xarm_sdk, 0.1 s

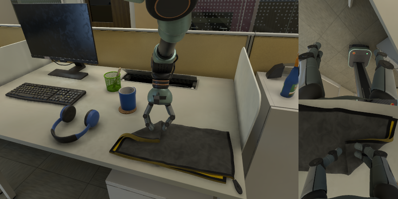R 168 -596 819, -25 21 -95, 59 81 2, 30, tips 0 -24 145, 12 23 147, -12 23 147. L 545 237 902, 0 0 -100, 0 -100 0, 126, tips 0 75 145, 12 -74 147, -12 -74 147. Camera -318 -329 1272, 77 -37 -52, -45 -89 -3
right.set_servo_cartesian([168.3, -596.4, 819.1, 178.7, -18.8, 144.4])
right.set_gripper_position(203)
right.move_thumb(0.0, -24.2, 145.4)
right.move_index(11.5, 23.0, 146.8)
right.move_middle(-11.5, 23.0, 146.8)
left.set_servo_cartesian([544.5, 237.0, 902.3, -179.8, 0.1, 0.0])
left.set_gripper_position(850)
left.move_thumb(0.0, 75.2, 145.4)
left.move_index(11.5, -74.1, 146.5)
left.move_middle(-11.5, -74.1, 146.5)

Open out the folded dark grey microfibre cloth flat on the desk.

right.set_servo_cartesian([170.3, -598.0, 801.2, 178.6, -11.8, 144.4])
right.set_gripper_position(202)
right.move_thumb(0.0, -24.0, 145.4)
right.move_index(11.5, 22.8, 146.4)
right.move_middle(-11.5, 22.9, 146.7)
left.set_servo_cartesian([544.4, 237.0, 902.2, -179.9, 0.1, 0.0])
